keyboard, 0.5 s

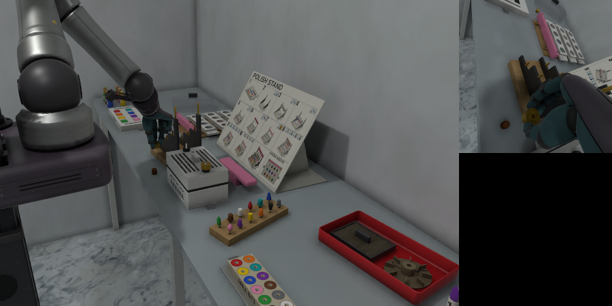R -227 490 1192, 1 100 0, 21 0 98, 19, tips 15 29 124, 24 63 125, 6 63 125, -10 42 56, -22 42 51. Base. Camera 599, 0 40 92, 100 -1 0

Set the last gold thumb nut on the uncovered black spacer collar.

> d37 r30 s24 q20 x15
